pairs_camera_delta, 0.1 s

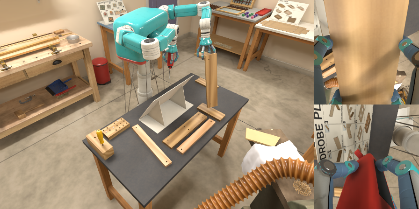R 92 -301 1363, -1 75 66, -12 -66 74, 36, tips 0 -24 122, 24 0 122, 0 25 122, -25 0 122. L 351 -350 1413, 15 88 44, 56 -44 70, 108, tips 0 60 124, 61 0 124, 0 -61 124, -60 0 124. Base. Camera 1033, 1 -76 -65

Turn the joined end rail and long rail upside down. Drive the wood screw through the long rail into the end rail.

R: position x=+0 y=-1 z=-1 grip=-15 thumb thumb_x=+0 thumb_y=+29 thumb_z=-18 index index_x=-42 index_y=+4 index_z=-35 middle middle_x=-2 middle_y=-46 middle_z=-39 ring ring_x=+45 ring_y=+3 ring_z=-41 | L: position x=-12 y=+15 z=+19 rotation rx=-8.4 ry=-6.8 rz=-8.3 grip=-15 thumb thumb_x=+0 thumb_y=-42 thumb_z=-5 index index_x=-62 index_y=+7 index_z=-16 middle middle_x=+0 middle_y=+62 middle_z=-15 ring ring_x=+62 ring_y=+0 ring_z=-17 | base forward=+0 left=+0 turn_left=+0.0
